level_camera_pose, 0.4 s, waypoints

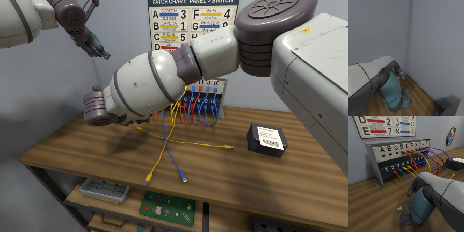R -170 386 527, -23 84 49, 90 -1 44, 14, tips 24 34 133, 26 83 135, 9 54 93. L -324 141 689, 33 83 46, 81 0 -58, 14, tips 24 -34 133, 26 -83 135, 8 -54 93. Base. Head -5 34. Camera 456, 0 56 83, 100 0 0
R457596382477584549590499544014t500500500i500500500m500500500 L419535422533583546581500442014t500500500i500500500m500500500 B500500500 E500500

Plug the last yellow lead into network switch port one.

R458604383477584549590499544014i500501500 Lt500501500
